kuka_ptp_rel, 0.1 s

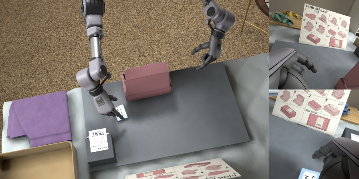R joints 23 15 59 45 -52 -12, 582 -323 768, -3 41 -91, 100 0 -3, 64, tips 15 -7 124, 25 101 126, 5 44 74, -11 40 66, -27 37 59. L joints -2 -5 100 39 -60 11, 478 85 843, -2 -76 -64, -100 -3 7, 50, tips 15 -2 124, 24 -91 126, 5 -43 75, -11 -40 66, -27 -38 60. Torso joints 595. Base. Camera 1310 -291 2216, -49 4 -87, 24 97 -9

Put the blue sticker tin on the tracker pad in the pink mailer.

R: PTP_REL {A1 0.13, A2 -0.07, A3 -0.63, A4 0.22, A5 0.35, A6 -0.45}
R: GRIP(64.2)
L: GRIP(50.2)
